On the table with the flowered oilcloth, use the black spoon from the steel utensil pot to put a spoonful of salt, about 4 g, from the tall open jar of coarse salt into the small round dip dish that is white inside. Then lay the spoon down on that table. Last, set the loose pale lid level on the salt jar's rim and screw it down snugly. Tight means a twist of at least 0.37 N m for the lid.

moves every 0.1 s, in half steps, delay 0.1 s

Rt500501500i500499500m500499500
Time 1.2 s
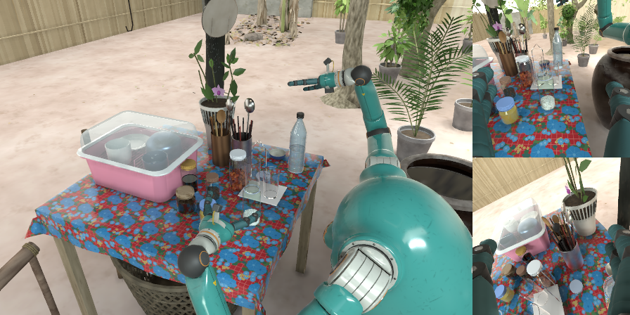C531 R560612577416529547554533577126t500425646i512574647m488574647e643661563 L496655443538507592591513462126t500575645i512426647m488426647e506707352

R492506502500500504500t500509500i500491500m500491500
R478518509498502508500t500512500i500488500m500488500
R467526516497504514500t500511500i500489500m500489500
R459532518497506516500t500508499i500490499m500490499
R453536518497506518500t500507500i500489500m500489500
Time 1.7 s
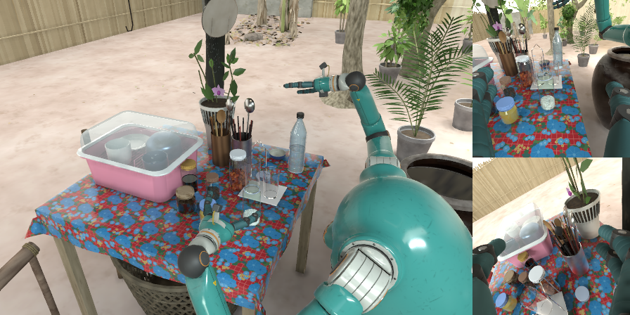C531 R555616579415523548553538576107t500437646i512561647m488561647e643665563 L496655443538507592591513462126t500575645i512426647m488426647e506707352

R447542521497506522500t500506500i500489500m500489500
R443544523497508520500t500506500i500488500m500488500
R441544521497508516500t500507500i500489500m500489500
R439542519497510512500t500507500i500489500m500489500
R439542519496512506500t500508500i500488500m500488500
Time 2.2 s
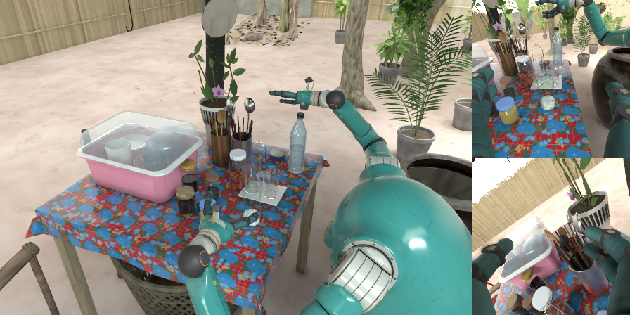C531 R540627585416510553551549571082t500447646i512545647m488545647e641674562 L496655443538507592591513462126t500575645i512426647m488426647e506707352

R439536517498512496500t500509500i500488500m500488500
R439534515499514488500t500509500i500488500m500488500
R442528511499514482500t500509500i500488500m500488500
R450522508499514478500t500509500i500488500m500488500
R458516506499512478500t500512500i500489500m500489500
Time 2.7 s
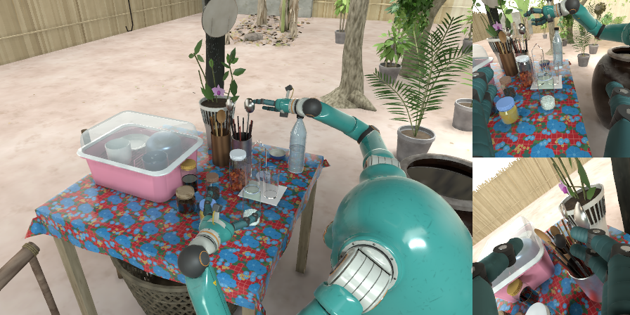C531 R523637589424518563563545563053t500459646i512529647m488529647e633664565 L496655443538507592591513462126t500575645i512426647m488426647e506707352

R468514505499510480500t500512500i500494500m500494500e472418501
R474514505499508482500t500512500i500496500m500496500e468450501
R472514507497508482500t500509500e448496508
R466516508497510480500t500506498i500494498m500494498e426516511
R460520504499510476500t500504500i500499500m500499500e416522508
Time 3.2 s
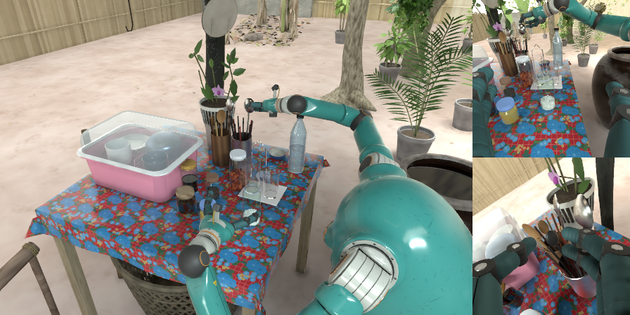C531 R515641591435531569576534556028t500475646i512520647m488520647e623647567 L496654443538507592591513462126t500575645i512426647m488426647e506707352

R458518502499510476500t500507498i500495498m500495498
R458514502499512478500t500515496i500491497m500491497
R458518504499512476500t500502500i500499500m500499500
R460516506501512476500i500504501m500504501
R460516504499510476500i500507502m500507502
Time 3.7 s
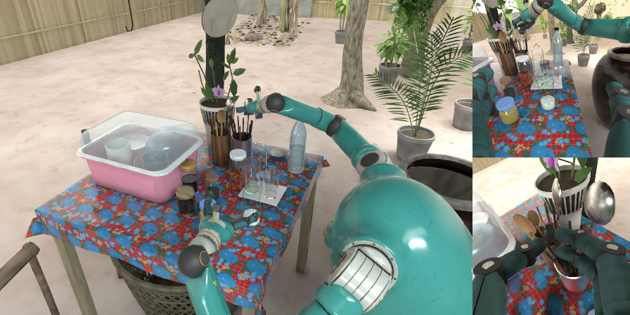C531 R504646593452545575587515547012t500485643i512513645m488513645e599653567 L496655443538507592591513462126t500575645i512426647m488426647e506707352

R460518504499510478500
R462516504499510480500e441482481
R466514504499510482500e449472480
R472510503501510484500e455472480
R476510503501508486500e463476482
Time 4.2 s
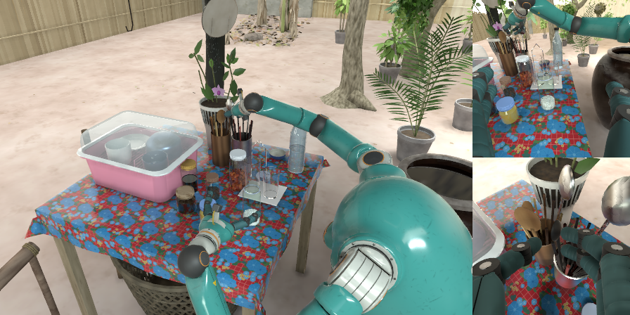C531 R494650594469553579593498538022t500480645i512519646m488519646e581649562 L496654443538507592591513462126t500575645i512426647m488426647e506707352

R478510505499506488500e469482483
R486506503498502492500
R494502500
R500500500500500500500
hold
hold
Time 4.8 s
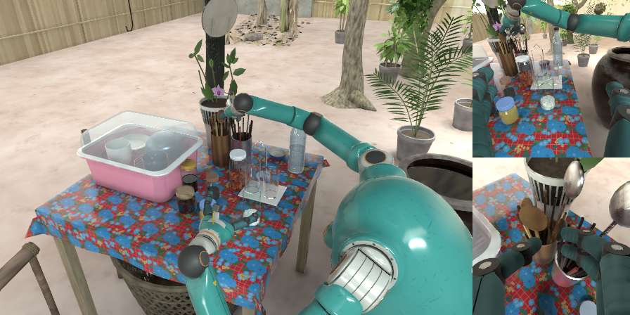C531 R491652595476555580594491534022t500480645i512519646m488519646e574645558 L496655443538507592591513462126t500575645i512426647m488426647e506707352

R500506506
R501516516502500500500e512492505
R503524526e516492507
R505528532
R506530534
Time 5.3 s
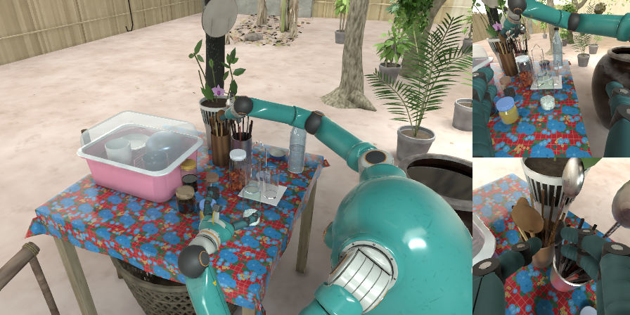C531 R491656599476555580594490534022t500480645i512519646m488519646e576645559 L496654443538507592591513462126t500575645i512426647m488426647e506707352

R508532534
R509522528
R511518522
R509510514
hold
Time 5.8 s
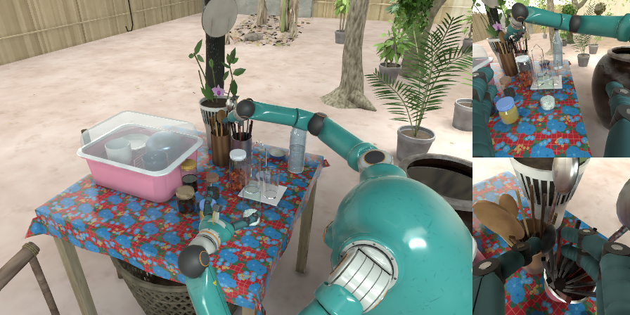C531 R493662606476555580594490534022t500480645i512519646m488519646e579647561 L496655443538507592591513462126t500575645i512426647m488426647e506707352

R500502500
hold
R500500500
Rt500504500i500496500m500496500
hold
Ri500496500m500496500
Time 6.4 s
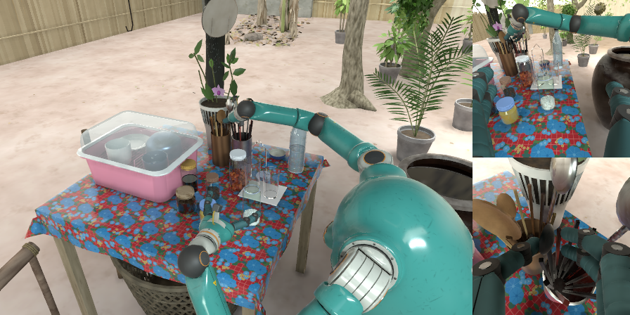C531 R493663606476555580593490534021t500480645i512519646m488519646e580648561 L496655443538507592591513462126t500575645i512426647m488426647e506707352

Rt500504500i500496500m500496500
Rt500504500i500496500m500496500
Rt500504500i500496500m500496500
Rt500504500i500496500m500496500
Rt500504500i500496500m500496500
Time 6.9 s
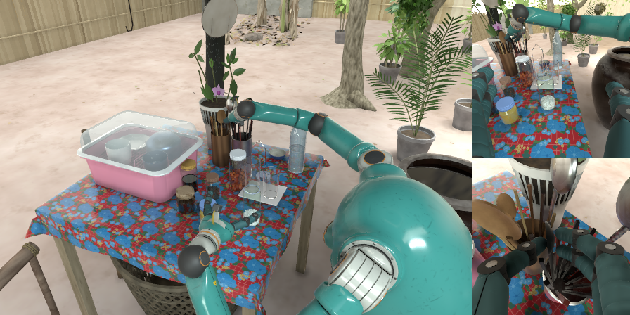C531 R493662606476555580593490534009t500487645i512513646m488513646e580648561 L496655443538507592591513462126t500575645i512426647m488426647e506707352

Rt500504500i500495500m500495500
Rt500504500i500495500m500495500
Rt500499500i500500499m500495500
Rt500506497i500495498m500496498
Rt500517491i500487494m500488494
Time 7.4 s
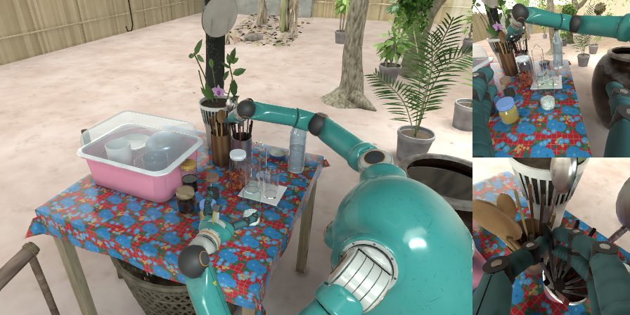C531 R493662606476555580593490534002t500490646i512509647m488508647e580648561 L496655443538507592591513462126t500575645i512426647m488426647e506707352

Rt500527484i500479490m500482490
Rt500527483i500479489m500481489
Rt500526484i500479489m500480489
hold
hold
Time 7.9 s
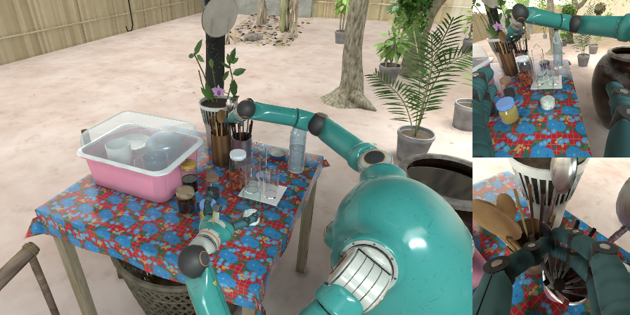C531 R494663606476555580593490534000t500493644i512508646m488506646e580648561 L496655443538507592591513462126t500575645i512426647m488426647e506707352

hold
hold
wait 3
R500480500
R500458500
R500440500
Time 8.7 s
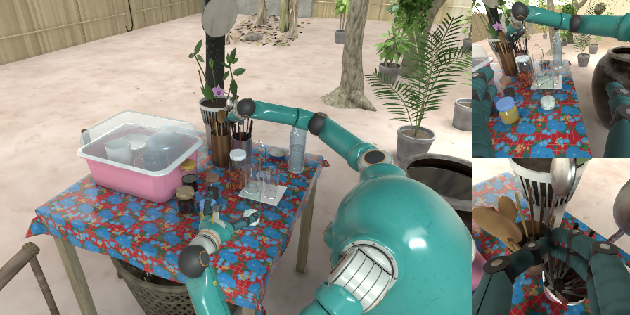C531 R493658606476555580593490534000t500493644i512508646m488506646e579646561 L496655443538507592591513462126t500575645i512426647m488426647e506707352

R500430498
R502424498500498500500
R502420498500496500500
R502418500500492500500
R500418498502488500500
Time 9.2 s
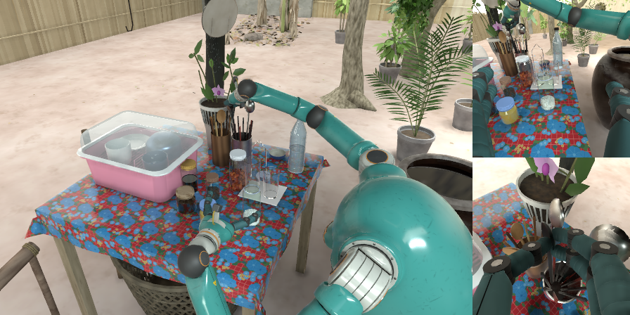C531 R494640606475555580593490536000t500493644i512508646m488506646e577639559 L496655443538507592591513462126t500575645i512426647m488426647e506707352

R502418496502482500500
R502420494502476498500
R500420494502478498500
R500418496500484498500
R500418498500488500500
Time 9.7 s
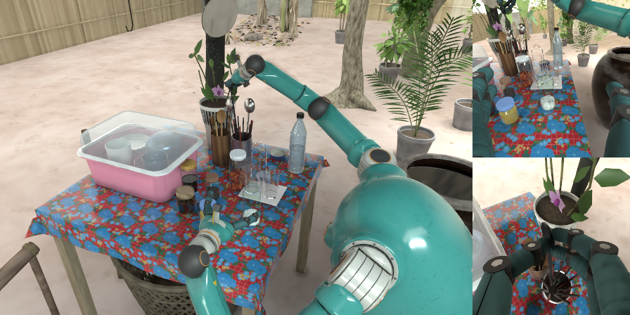C531 R494617605462554575585488552000t500493644i512508646m488506646e578629557 L496655443538507592591513462126t500575645i512426647m488426647e506707352

R500420500500492500500
R500428500500496500500
R500436500502498500500
R500448500502498500500
R500458500500498500500
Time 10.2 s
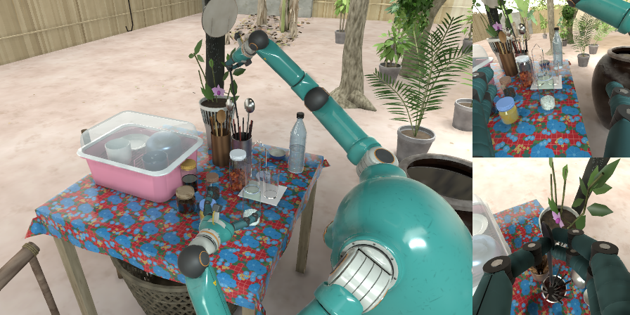C531 R493596605458554573582488557000t500493644i512508646m488506646e571615547 L496655443538507592591513462126t500575645i512426647m488426647e506707352

R500476500500498500500
hold
hold
hold
R499502484498494500500 L498504496498498492500t500496500i500504500m500504500
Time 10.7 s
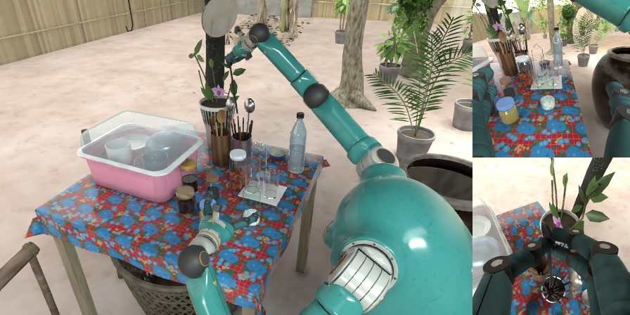C531 R493593605457554572581488557000t500493644i512508646m488506646e570612544 L496655443538507592591513462126t500575645i512426647m488426647e506707352

R500502466496488500500 L494506492495496482500t500488500i500512500m500512500
R502504454496486500500 L492508490493494474500t500488500i500512500m500512500
R500504448494484498500 L491512488493494470500t500490500i500511500m500511500
R499506442494480498500 L491514486491492468500t500493500i500504500m500504500
R499504436492478498500 L489514486490492466500t500494500i500504500m500504500
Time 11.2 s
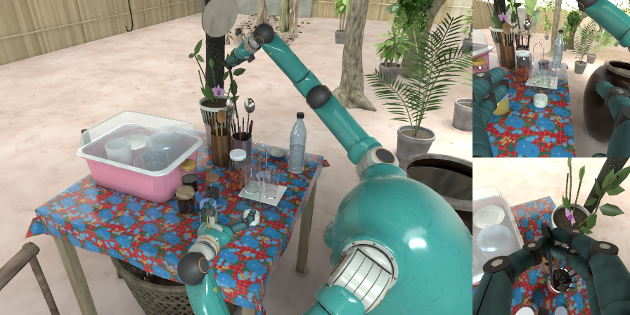C531 R493594594449557564573489567000t500493644i512508646m488506646e574615548 L494657440535505594594492466105t500562646i512439647m488439647e508708348

R501506434492476498500 L489512488490492466500t500499500i500501500m500501500
R499506430492476498500 L489512486490492464500t500498502i500507501m500507501
R499508430492476498500 L489512486490492464500t500502500i500502500m500502500
R499506428492476498500 L489512486490492466500t500496500i500504500m500504500
R499506430492476498500 L489512486490494466500t500483500i500512501m500512501
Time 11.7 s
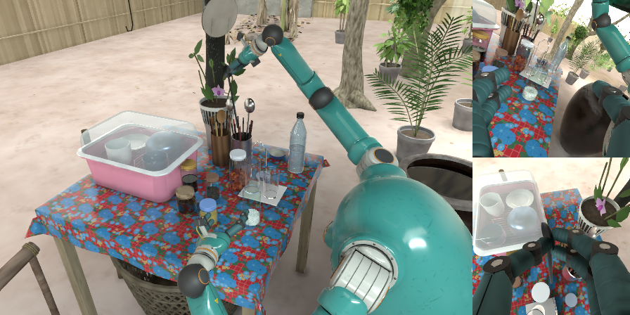C531 R493596573437562546555494583000t500493644i512508646m488506646e577618552 L490661436528504596587456476097t500559647i512444647m488444647e514708340

R499506430492476498500 L489512486492492466500t500498500i500501500m500501500
R499506430490476498500 L489514486490492466500t500488500i500509500m500509500
R499506430490476498500 L491512488490492466500t500508499i500494499m500494499
R499506430492476500500 L489512488490492466500
R499508430492476500500t500524486i500478489m500480489 L489514486490492464500
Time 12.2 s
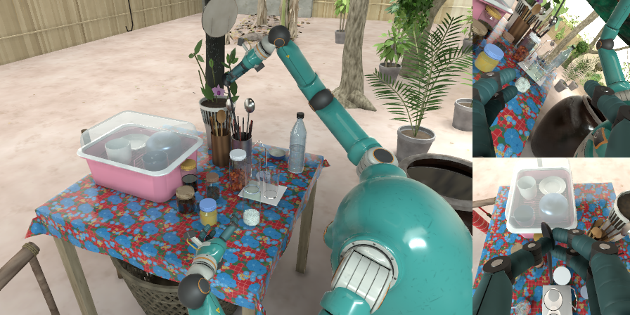C531 R492598555430565528537500593000t500493644i512508646m488506646e577619552 L488664433523504597571431486084t500551647i512450647m488450647e517706335

R499508430492476498500 L489512486490492464500t500504499
R499506430492474498500e482510495 L489512486490492466500
R499506430492474498500 L489512486490492466500
R497508430492476498500 L489512486490494466500
R497506430492476498500 L489510488492494466500
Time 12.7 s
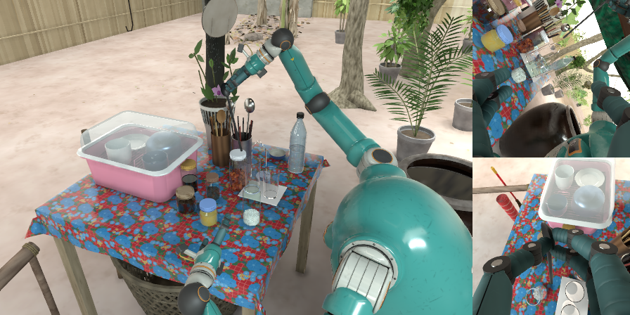C531 R492600535426567506515507599000t500492644i512508646m488506646e574622552 L485667430518507598545411498095t500557646i512445647m488445647e520703328

R497508430492476498500 L489510488492492466500
R497510430492476498500 L489512486490492464500
R497512432492476496500 L489512486490492464500
R495518432494478494500 L489510486490492466500
R491526434494480494500 L489510486490492466500
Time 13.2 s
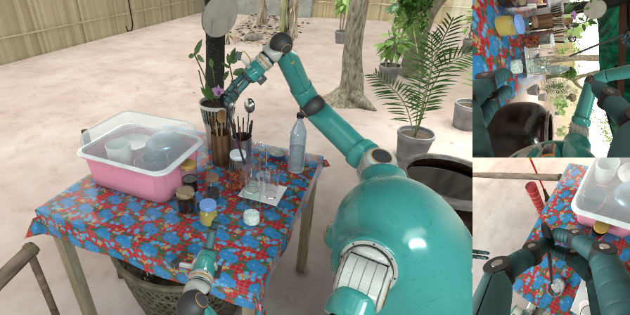C531 R492603515429569485493514599000t500492644i512508646m488506646e569624550 L482670426513510599514401508095t500557646i512445647m488445647e522698322

R487534441494480492500 L487510487490492466500
R485540447495482488500 L487510489490492466500
R484548453497484486500 L487508489490494466500
R482554457497486484500 L489510486492494464500
R480560465497490484500 L489510486492492464500
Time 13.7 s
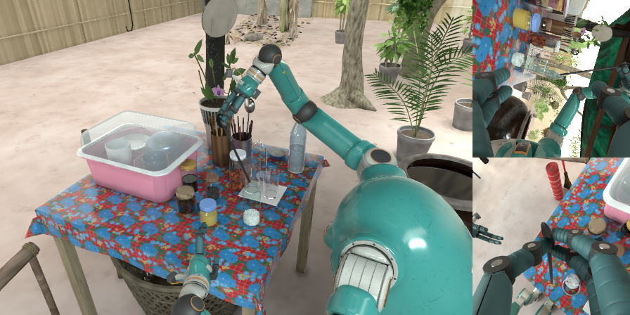C531 R488616499441575470477520595000t500492644i512508646m488506646e560629545 L478673422510516598477404518095t500557646i512445647m488445647e523690316

R479562471499494482500 L489510488490492466500
R479564477501494482500 L487510489490492466500
R479564479501494482500 L487510489490492466500
R477566483503496482500 L487508489490492466500
R477568483503496482500 L487508487490494466500
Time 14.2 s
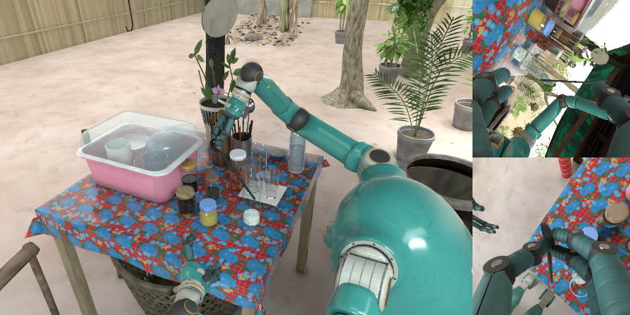C531 R483632492455583468476523594000t500492644i512508646m488506646e555634542 L475676420509521597449417523095t500557646i512445647m488445647e523684313

R479568481503496480500 L487510487492494464500
R479566481501496480500 L489510488492492464500
R477566481501496482500 L489510488490492466500
R477566481503496482500 L487510489490492466500
R477564481503496482500 L487510487490492466500
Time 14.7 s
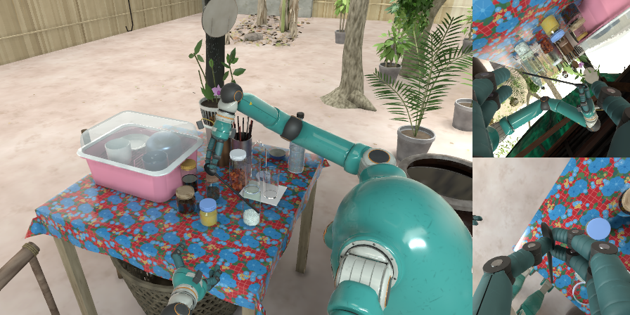C531 R477650487472591468476526594000t500492644i512508646m488506646e548640536 L472679416510526596424440524095t500557646i512445647m488445647e522676311

R479566479501496482500 L487510487490494466500
R479568481501496482500 L489508488490494466500
R479566481503496482500 L487508489490492466500
R479560483503496484500 L487510489490492466500
R481556483501496486500 L487510489492492466500
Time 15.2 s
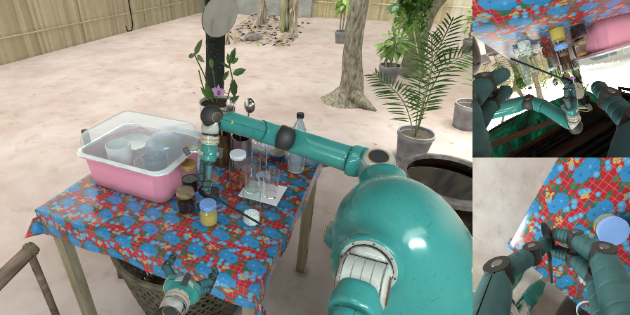C531 R472669482490595470477528593000t500492644i512508646m488506646e541644526 L468682413512531594407470522095t500557646i512445647m488445647e520669311

R483550485501498486500 L489508488493494468500
R485546487501498488500 L492508490493494472500
R487538489502498490500 L492508492493496476500
R490530490502498492500 L494506492495496482500
R494516494 L496502496498498490500
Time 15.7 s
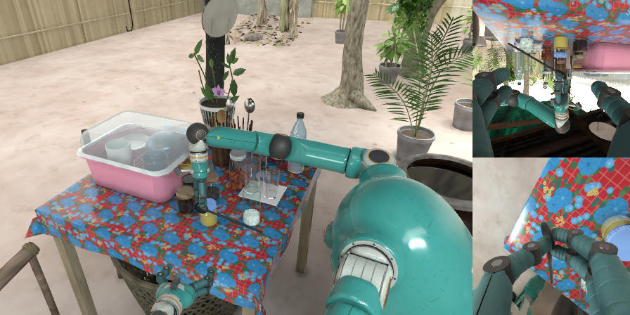C531 R468681478502596471478529593000t500492644i512508646m488506646e536647516 L466684410516534593402497518095t500557646i512445647m488445647e517664312

hold
R500500502500500500500
hold
hold
R500516500
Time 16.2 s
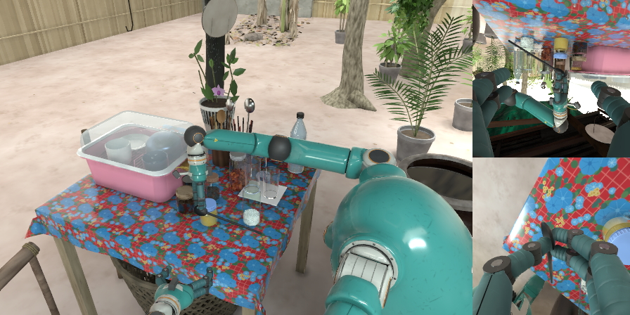C531 R467683478503596471478529593000t500492644i512508646m488506646e535647513 L465684409517534593402500518095t500557646i512445647m488445647e517663312

R500534500
R496550498
R494556494500498500500
R487558487500496500500
R481558479500494500500
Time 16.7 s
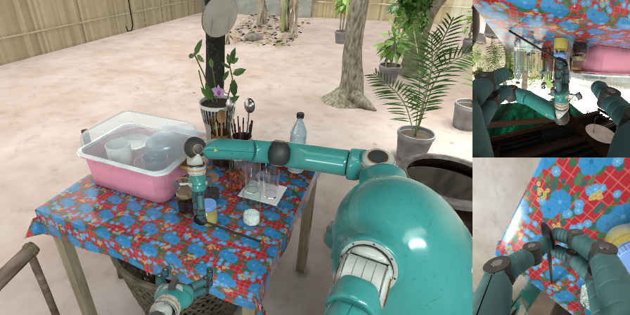C531 R466694477504596471477529593000t500492644i512508646m488506646e535653514 L465684410517534593402500518095t500557646i512445647m488445647e517663312

R479558477500494500500i500477487
R483560477500494500500
R487556479500494502500
R489550482500496502500
R493542486500496500500
